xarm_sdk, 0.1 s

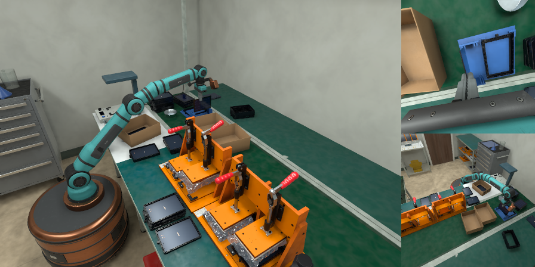R 1043 71 180, 0 1 -100, -1 100 1, 2. Base. Camera 168 -1445 967, 42 73 -54, 86 -51 -1
arm.set_servo_cartesian([1043.4, 70.6, 179.6, 179.5, 0.0, -179.7])
arm.set_gripper_position(12)
base.move(0.0, 0.0, 0.0)

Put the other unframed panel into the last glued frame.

arm.set_servo_cartesian([1042.9, 103.2, 199.5, 173.0, 0.1, -179.4])
arm.set_gripper_position(1)
